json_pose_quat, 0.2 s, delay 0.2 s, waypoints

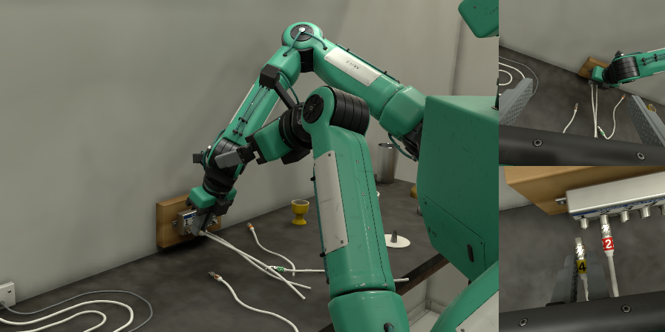R 569 -389 82, 27 -31 -91, -76 -65 -1, 11. L 515 -9 379, 44 -81 -39, -76 -56 31, 110. Camera 660 935 605, -15 -95 -26, -99 14 4
{"right": {"position": [0.569, -0.389, 0.082], "rotation": [0.085, 0.887, -0.411, 0.193], "gripper": 0.011}, "left": {"position": [0.515, -0.009, 0.379], "rotation": [0.361, 0.778, -0.296, 0.420], "gripper": 0.110}}

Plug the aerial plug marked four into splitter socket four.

{"right": {"position": [0.521, -0.430, 0.085], "rotation": [0.091, 0.880, -0.421, 0.198], "gripper": 0.001}, "left": {"position": [0.516, -0.010, 0.379], "rotation": [0.361, 0.778, -0.296, 0.421]}}
